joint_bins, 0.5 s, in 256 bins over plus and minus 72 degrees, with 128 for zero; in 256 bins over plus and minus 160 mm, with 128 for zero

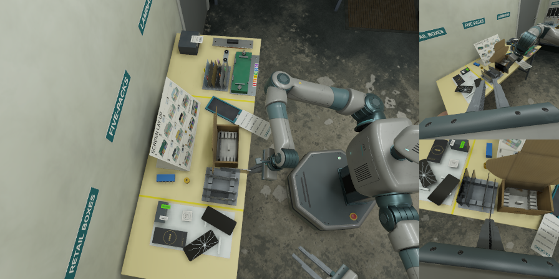R joints 106 16 -85 106 -96 99 98, 606 -10 141, 40 -7 -91, -17 -99 0, 2. L joints 1 105 33 113 -44 56 -18, 511 338 367, 56 -66 -50, -76 -65 0, 22. Torso joints 504. Base. Camera 734 263 1360, 5 -34 -94, -100 6 -7

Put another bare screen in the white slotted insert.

127 140 135 131 131 120 88 1 128 128 128 128 128 128 128 44 128 128 128 128
